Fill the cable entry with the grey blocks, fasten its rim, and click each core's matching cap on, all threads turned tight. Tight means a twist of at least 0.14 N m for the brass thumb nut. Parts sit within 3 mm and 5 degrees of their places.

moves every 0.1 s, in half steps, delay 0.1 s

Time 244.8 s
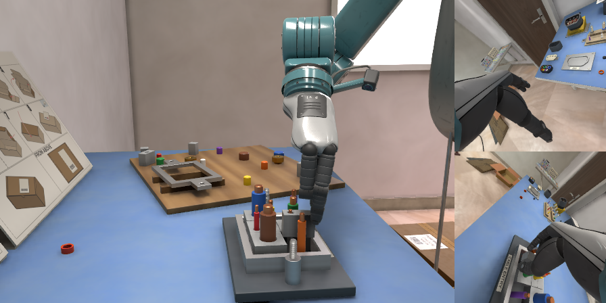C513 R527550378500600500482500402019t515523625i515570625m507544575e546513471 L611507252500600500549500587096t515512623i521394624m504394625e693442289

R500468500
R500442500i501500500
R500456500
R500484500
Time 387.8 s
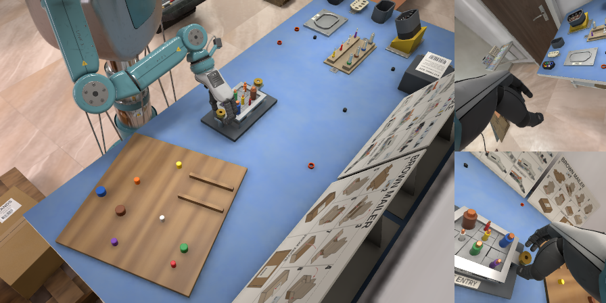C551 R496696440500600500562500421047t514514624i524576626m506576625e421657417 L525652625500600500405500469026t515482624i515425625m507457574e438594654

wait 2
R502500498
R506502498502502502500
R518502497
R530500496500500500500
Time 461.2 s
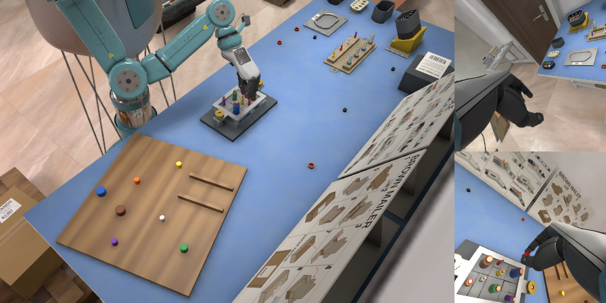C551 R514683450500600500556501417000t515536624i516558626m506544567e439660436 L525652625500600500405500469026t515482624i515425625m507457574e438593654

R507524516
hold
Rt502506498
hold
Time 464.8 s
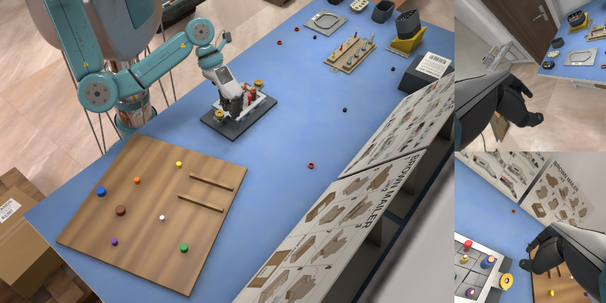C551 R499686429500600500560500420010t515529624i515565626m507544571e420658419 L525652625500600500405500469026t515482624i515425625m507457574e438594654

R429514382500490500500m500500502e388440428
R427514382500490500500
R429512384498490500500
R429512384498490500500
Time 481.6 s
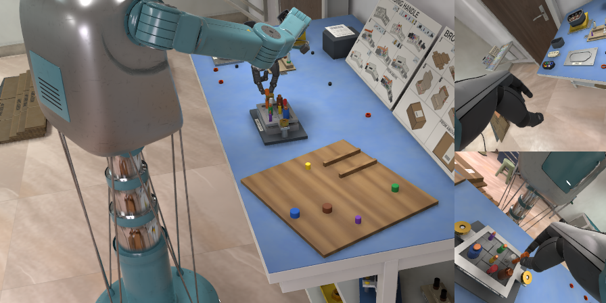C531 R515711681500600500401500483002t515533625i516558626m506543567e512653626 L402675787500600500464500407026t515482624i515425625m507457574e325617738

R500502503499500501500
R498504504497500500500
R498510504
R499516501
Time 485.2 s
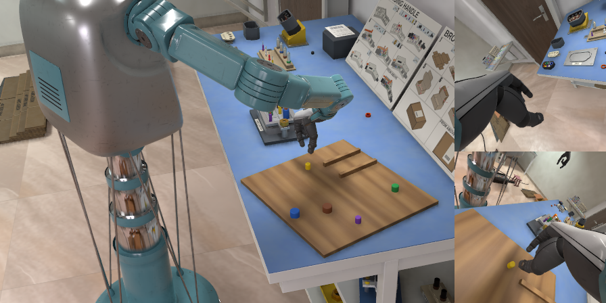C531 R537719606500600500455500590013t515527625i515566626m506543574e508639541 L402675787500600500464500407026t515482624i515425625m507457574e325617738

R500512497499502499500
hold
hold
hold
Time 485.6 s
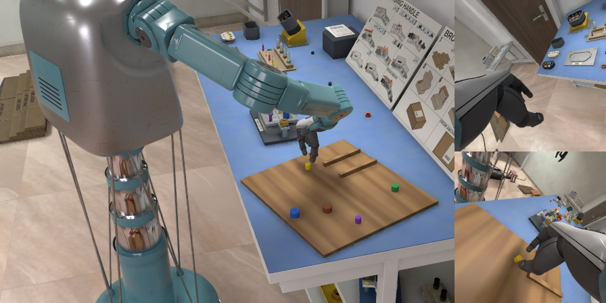C531 R538723604500600500459500591013t515527625i515566626m506543574e507640541 L402675787500600500464500407026t515482624i515425625m507457574e325617738

hold
hold
R500516500
R499530499
R499536499e501522510
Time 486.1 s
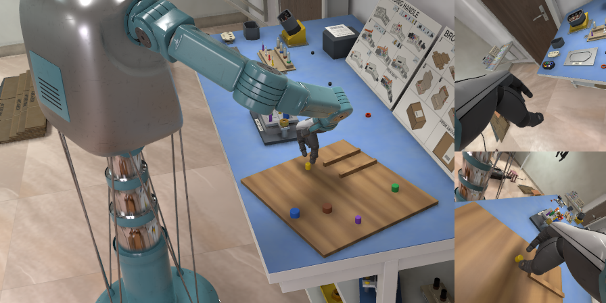C531 R538725604500600500459500591013t515527625i515566626m506543574e507641541 L402675787500600500464500407026t515482624i515425625m507457574e325617738

R500532500e504516510
R500520503
hold
hold
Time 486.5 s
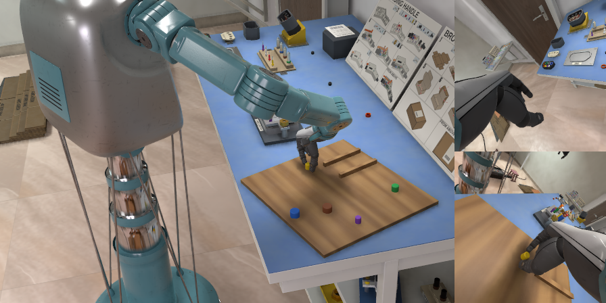C531 R538731604500600500459500591013t515527625i515566626m506543574e507645543 L402676787500600500464500407026t515482624i515425625m507457574e325617738

R499500499
Rt500504500i500496500
Rt500506500i501494500
hold
Rt500505500i501494500
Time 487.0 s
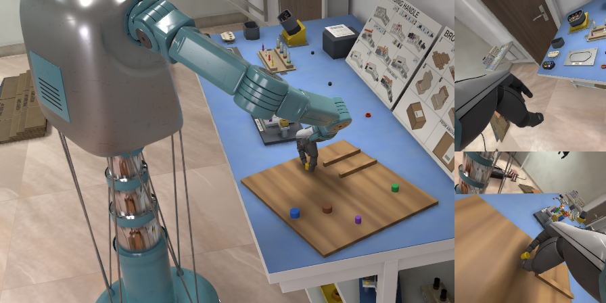C531 R538731604500600500459500591007t515531625i516562626m506543574e507645543 L402675787500600500464500407026t515482624i515425625m507457574e325617738

Rt500505500i500494500
Rt500505500i500494500
Rt500503499i500496499
Rt500506497i501494497m500500497
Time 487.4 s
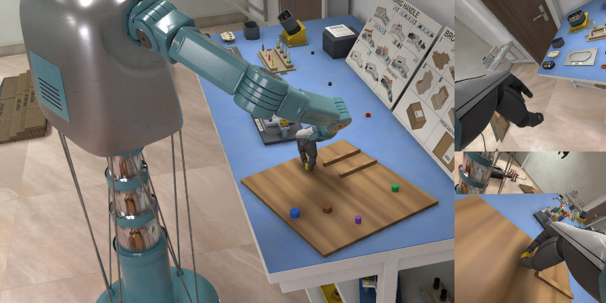C531 R538731604500600500459500591003t515533625i516559627m506543574e507644543 L402675787500600500464500407026t515482624i515425625m507457574e325617738

hold
Rt500509498i501492498m500500497
Rm500500497
hold
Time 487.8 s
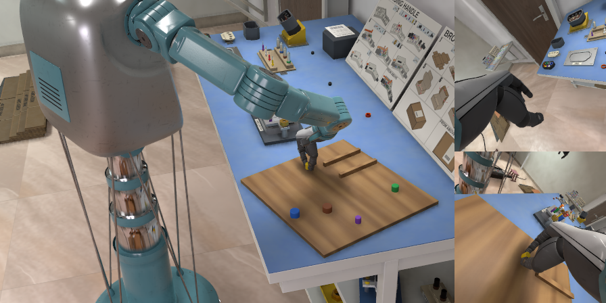C531 R538731604500600500459500591002t515534624i516558626m507543571e507645543 L402675787500600500464500407026t515482624i515425625m507457574e325617738

Rm500500497
hold
hold
R500496500m500501498
R500488500
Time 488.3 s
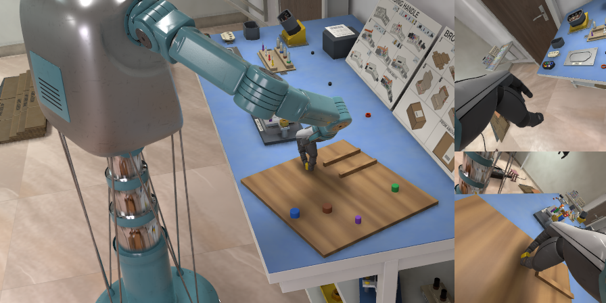C531 R538731604500600500459500591002t515534625i516558626m507543568e507644543 L402675787500600500464500407026t515482624i515425625m507457574e325617738

R500466500
R500446506
R494432538500504500500
R486430574501508501500
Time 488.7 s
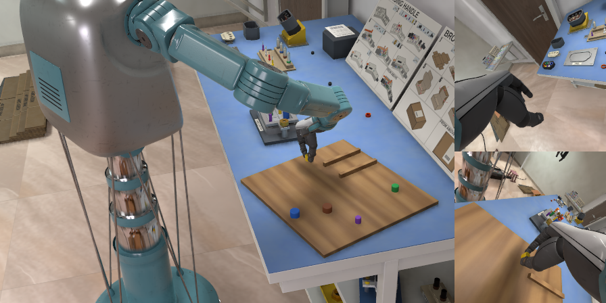C531 R537722605500600499459501591002t515534625i516558626m507544566e507640541 L402675787500600500464500407026t515482624i515425625m507457574e325617738

R479448605501510501500
R474468623500512500500
R474478629500514500500
R475480630500516500500
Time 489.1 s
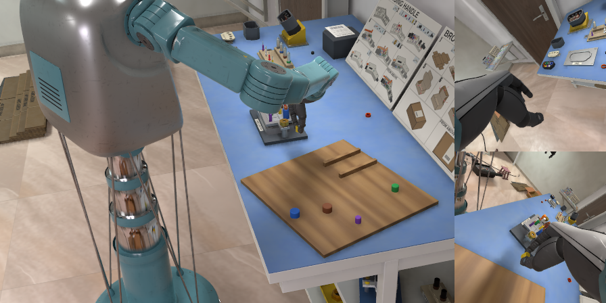C531 R533712628500600499467501594002t515534625i516558626m507544566e510643546 L402675787500600500464500407026t515482624i515425625m507457574e325617738

R473480632501518501500
R472482630501516501500e524542586
R474484623501514499500
R477490612501512499500
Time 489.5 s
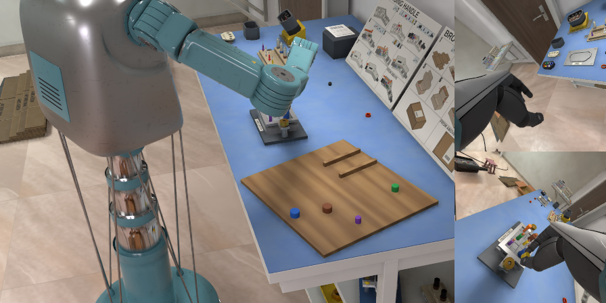C531 R527708656500600500477500597002t515534625i516558626m507544566e516654562 L402675787500600500464500407026t515482624i515425625m507457574e325617738

R483508580500508500500
R491524543500504500500
R496520517
hold
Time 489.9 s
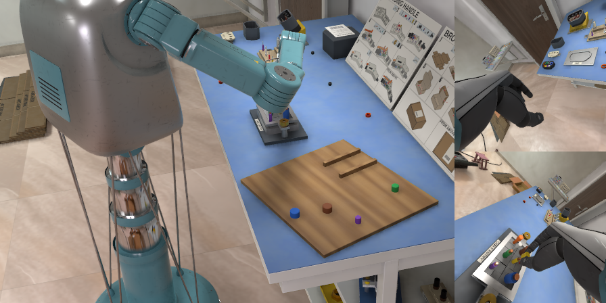C531 R524711671500600499483501598002t515534625i516558626m507544566e517660577 L402676787500600500464500407026t515482624i515425625m507457574e325617738

R499502499
hold
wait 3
R501502499
R501504499
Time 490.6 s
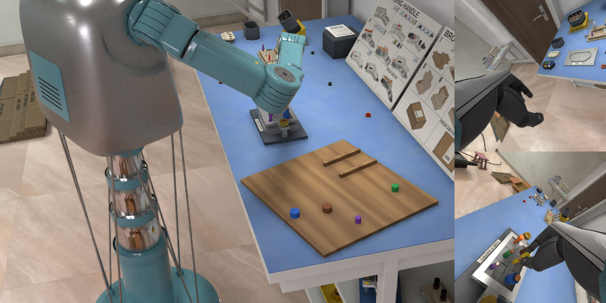C531 R524711671500600500483500598002t515534625i516558626m507544566e517660578 L402675787500600500464500407026t515482624i515425625m507457574e325617738

R501508499501500499500
R500514500
R500518500
R500518500
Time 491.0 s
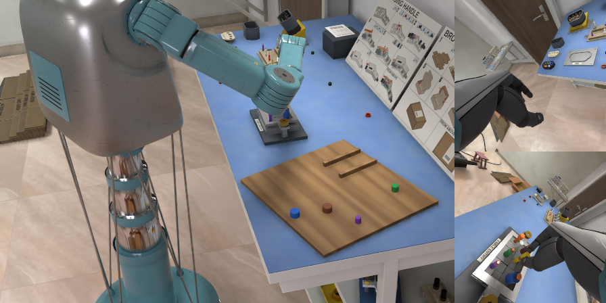C531 R524713671500600500482500598002t515534625i516558626m507544566e516661577 L402675787500600500464500407026t515482624i515425625m507457574e325617738

R500516500
R500516500t502508498
hold
hold
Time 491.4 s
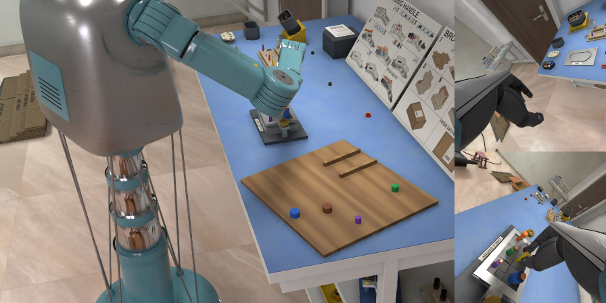C531 R524716671500600500482500598002t515534625i516558626m507544566e516662578 L402676787500600500464500407026t515482624i515425625m507457574e325617738

hold
hold
hold
Rt501504499i501496499
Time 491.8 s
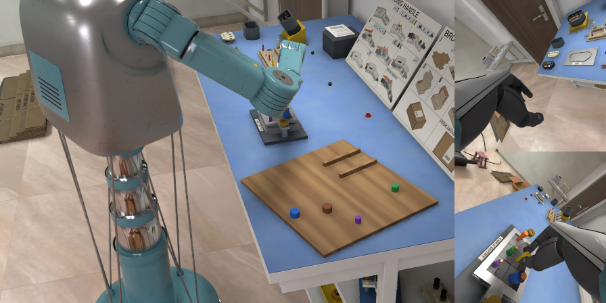C531 R524717671500600500482500598002t515534625i516559626m507544566e515662578 L402676787500600500464500407026t515482624i515425625m507457574e325617738

R500500500t500499500i500499500
Ri500501500
R501496501t500498500i500502500
R501488501t500498500i500502500
R500480500t500497500i499503500
R500474500500502500500t500493499i499508499m500500502
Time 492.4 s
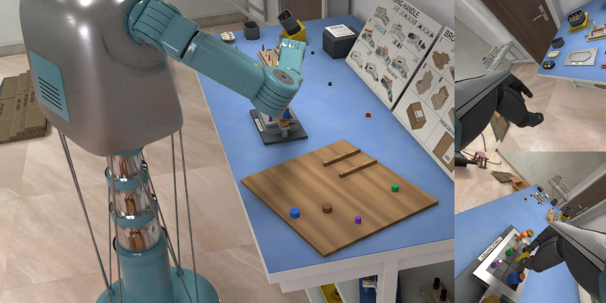C531 R524715671500600500483500598006t515532625i516561627m507544566e516662578 L402676787500600500464500407026t515482624i515425625m507457574e325617738

R502474496t500495499i499506499m500501503
R507474481499504501500i500504499m500501504
R512476460499506501500t500499500m500500502
R522486426501516501500t500501500m500500502
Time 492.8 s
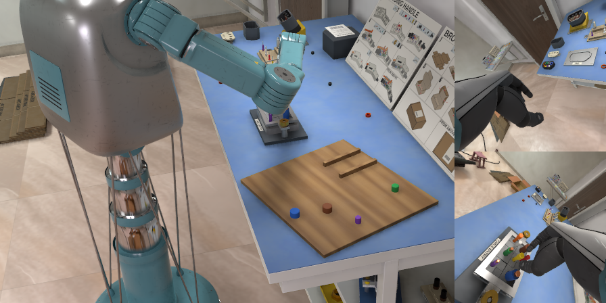C531 R525709668500600500485500599015t515526624i515567625m507545570e517659576 L402676787500600500464500407026t515482624i515425625m507457574e325617738

R529500395501526501500m499500502
R533508376500536500500
R535510372500540500500m500500502
R535510372500544500500
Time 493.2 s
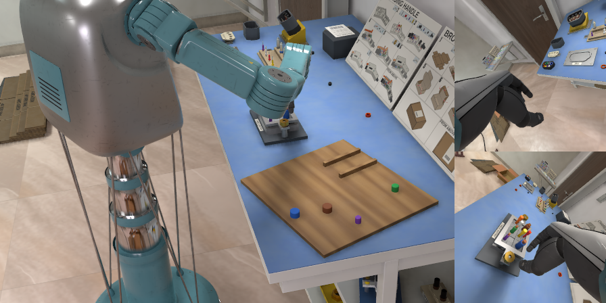C531 R531709645500600500506500600014t515527624i515567625m506545572e513651556 L402675787500600500464500407026t515482624i515425625m507457574e325617738

R536510373499548501500
R536510373499552501500m500499501
R536510370500554500500
R535510372500554500500m500499501
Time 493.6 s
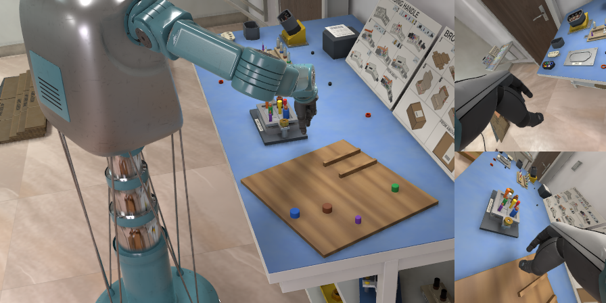C531 R539711618500600500542500591013t515527624i515567625m507544573e507632538 L402675787500600500464500407026t515482624i515425625m507457574e325617738

R535510372500556500500
R536510373500556500500m500500501
R536510373500556500500
R536510370499554501500
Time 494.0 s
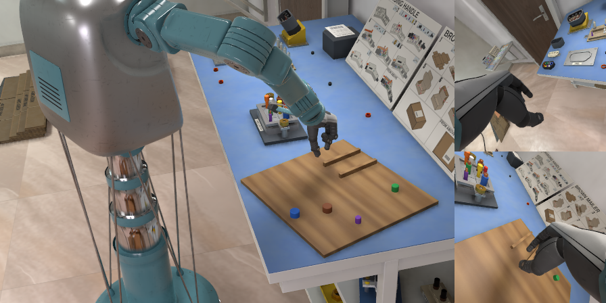C531 R547714590500600500574500567013t515527624i515567625m507544574e502615533 L402676787500600500464500407026t515482624i515425625m507457574e325617738

R535510372499552501500
R535512372500548500500
R535512372499544499500
R533514376499538499500
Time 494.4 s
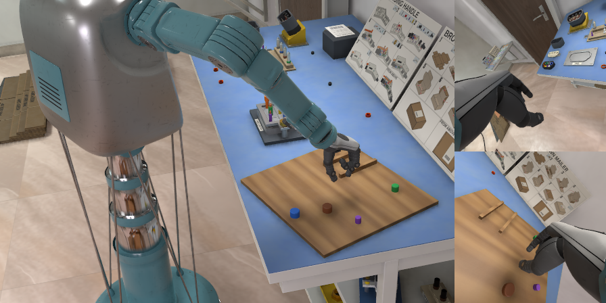C531 R555716563500600501593500536013t515527624i515567625m507544574e495612528 L402676787500600500464500407026t515482624i515425625m507457574e325617738

R530520390500530500500
R521532427499520501500
R510540467499512501500
R503528492499506499500
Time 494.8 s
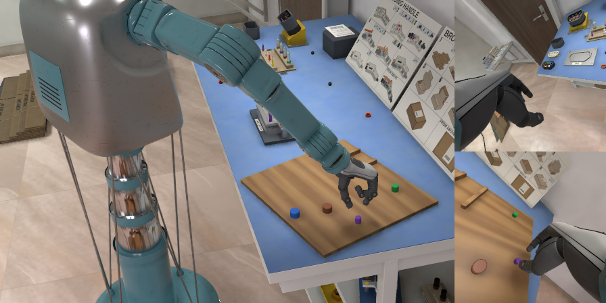C531 R560721543499600501598501517013t515527624i515567625m507544574e493616527 L402675787500600500464500407026t515482624i515425625m507457574e325617738

hold
hold
R499500499
hold
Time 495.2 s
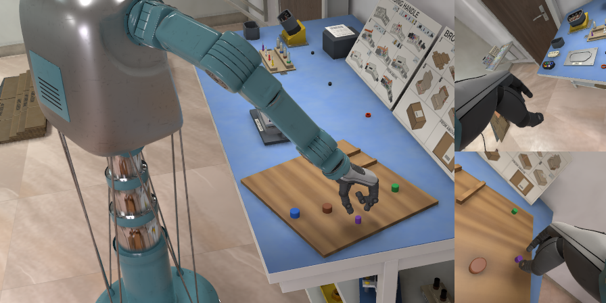C531 R560724542500600500599500516013t515527624i515567625m507544574e494619527 L402675787500600500464500407026t515482624i515425625m507457574e325617738

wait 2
R500514500
R501530501
R503534503
R501532501
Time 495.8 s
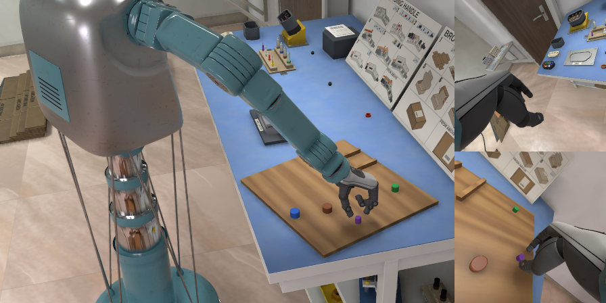C531 R560727542500600500599500516013t515527624i515567625m507544574e494622527 L402676787500600500464500407026t515482624i515425625m507457574e325617738

R500518500
R500506500
hold
hold
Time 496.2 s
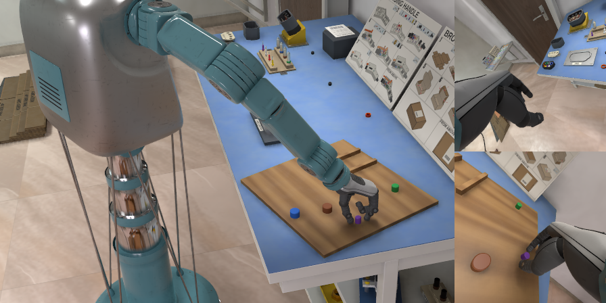C531 R561731543500600500599500516013t515527624i515567625m507544574e495626528 L402675787500600500464500407026t515482624i515425625m507457574e325617738

Rt500502500i500497500
Rt500504500i500495500
Rt500504500i500495500
Rt500504500i500495500
Rt500504500i501495500
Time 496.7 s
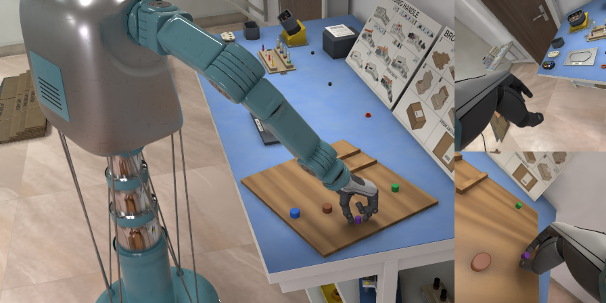C531 R561731543500600500599500516008t515530624i515563625m507544574e495626528 L402675787500600500464500407026t515482624i515425625m507457574e325617738

Ri501495500
Rt500504500i501494500
Rt500502499i500496499m500500499
Rt500505498i500495498m500500497
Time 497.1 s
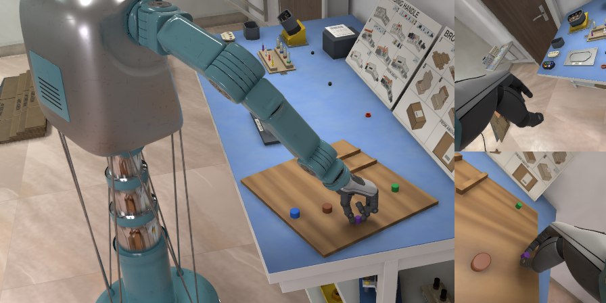C531 R561731543500600500599500516004t515533625i516559626m507544574e495626528 L402675787500600500464500407026t515482624i515425625m507457574e325617738

hold
Rt501508498i501494498m500500497
Rm500500497
hold
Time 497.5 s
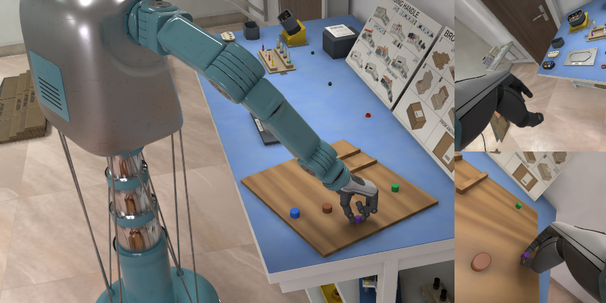C531 R561731543500600500599500516003t515533624i516558625m507544571e495626528 L402675787500600500464500407026t515482624i515425625m507457574e325617738

Rt500506499i501493498m500500497
hold
R500496500
R500488500
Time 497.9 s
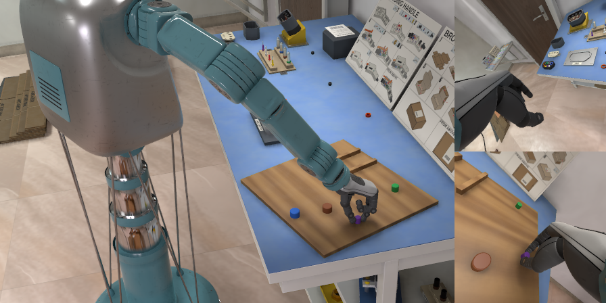C531 R561731543500600500599500516003t515533624i516558626m507544568e495626528 L402675787500600500464500407026t515482624i515425625m507457574e325617738

R499468499
R500450500m500500498
R490442525e486450494
R475438571
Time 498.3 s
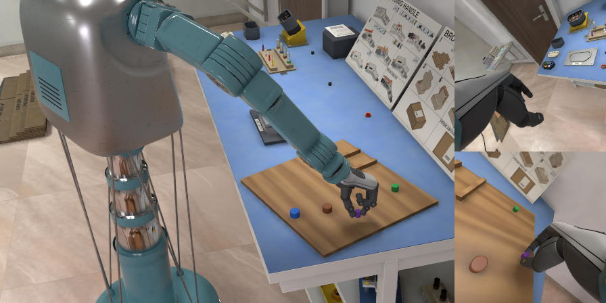C531 R560725542500600500599500516003t515533624i516558626m507544567e494620527 L402675787500600500464500407026t515482624i515425625m507457574e325617738

R462448607
R454468628
R451484636500498500500
R449488638
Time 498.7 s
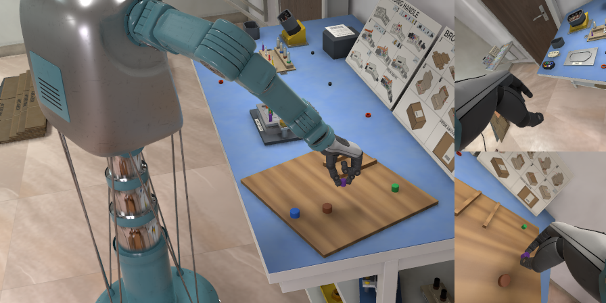C531 R553714562500600500599500516003t515533624i516558626m507544566e492613526 L402676787500600500464500407026t515482624i515425625m507457574e325617738

R449488638
R449488638
R451490636
R451490636
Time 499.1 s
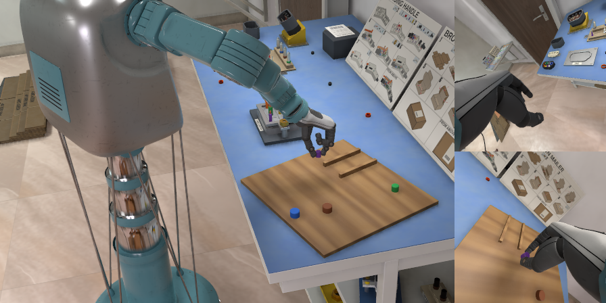C531 R542712592500600500599500517003t515533624i516558626m507544566e500621531 L402675787500600500464500407026t515482624i515425625m507457574e325617738

R451488636
R449488635500498500500e567574601
R449490635e562570619
R451488636e553568636
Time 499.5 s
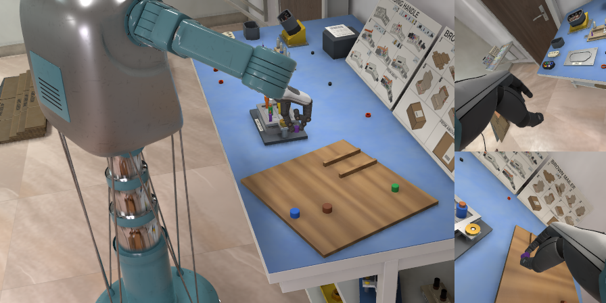C531 R531709621500600500599500517003t515533624i516558626m507544566e514636548 L402675787500600500464500407026t515482624i515425625m507457574e325617738

R449490635e541556647
R449492632e526544649
R459502607e511534622
R474522569
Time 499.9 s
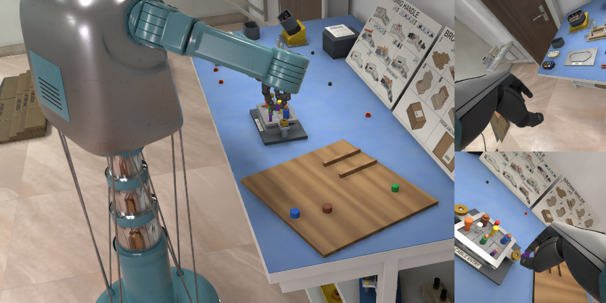C531 R520707650500600500599500517003t515533624i516558626m507544566e523648578 L402675787500600500464500407026t515482624i515425625m507457574e325617738

R487528533
R494516511t502507498
hold
hold
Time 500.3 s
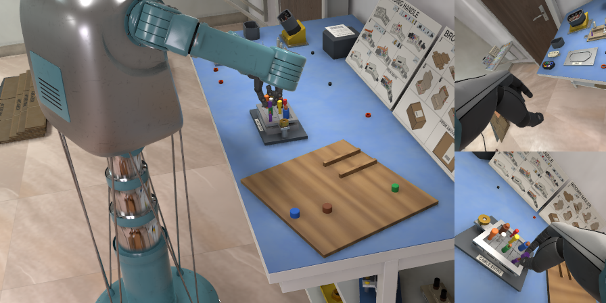C531 R516711659500600500599500517003t515533624i516558626m507544566e522653589 L402675787500600500464500407026t515482624i515425625m507457574e325617738

hold
hold
hold
hold
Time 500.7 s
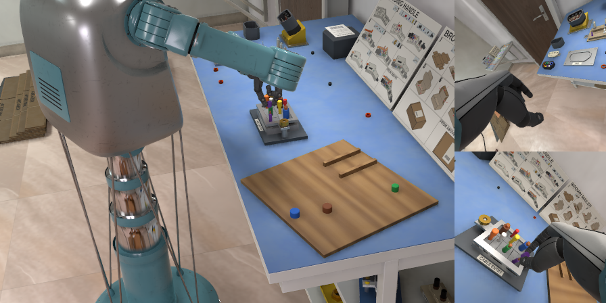C531 R516711659500600500598500517003t517534624i516558626m507544566e522653589 L402675787500600500464500407026t515482624i515425625m507457574e325617738

R501502499
R501504499t499507498
R501510499501500499500
R501516499
R501518499500500500500
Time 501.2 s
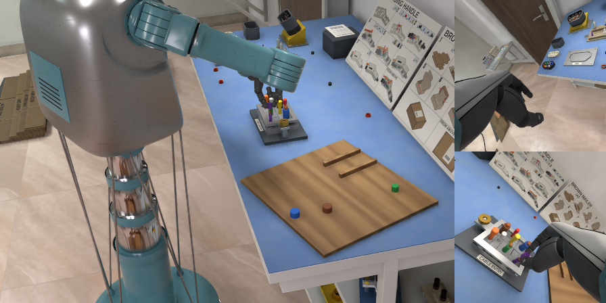C531 R516712659501600501598499517002t516534624i516558626m507544566e522653589 L402675787500600500464500407026t515482624i515425625m507457574e325617738

R500518500
R499518501
R500516500
R500510500
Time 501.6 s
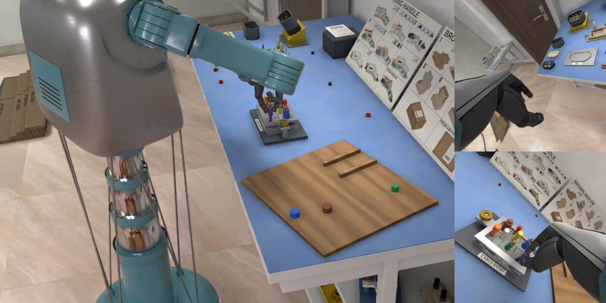C531 R516716659500600500598500518002t515534624i516558626m507544566e521655589 L402676787500600500464500407026t515482624i515425625m507457574e325617738

hold
hold
hold
hold
